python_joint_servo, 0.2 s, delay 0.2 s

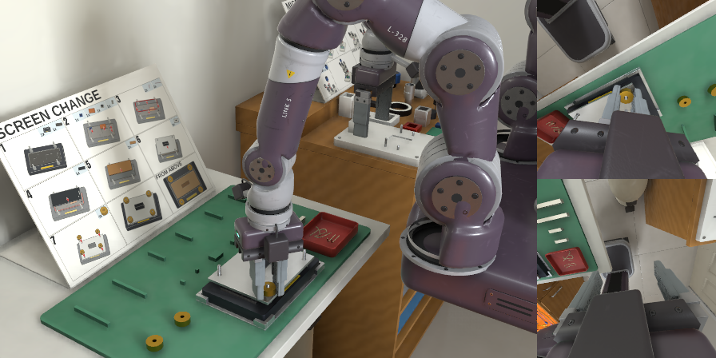R joints 0 -8 34 112 0 42 0, 345 -187 177, 0 0 -100, 0 -100 0, 94. L joints 16 7 39 119 -1 14 126, 308 262 60, 0 0 -100, 63 78 0, 23. Torso joints 692. Base. Camera -127 947 682, 47 -75 -47, -84 -54 1
right.servo_j([-0.006, -0.143, 0.601, 1.955, -0.001, 0.729, 0.007])
right.gripper.move(0.094)
left.servo_j([0.282, 0.117, 0.689, 2.084, -0.020, 0.252, 2.203])
left.gripper.move(0.023)
torso.move(0.692)
base.move(0.000, 0.000, 0.000)

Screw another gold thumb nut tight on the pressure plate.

right.servo_j([-0.005, -0.143, 0.601, 1.956, -0.001, 0.729, 0.006])
left.servo_j([0.283, 0.122, 0.679, 2.094, -0.014, 0.244, 1.295])
left.gripper.move(0.014)
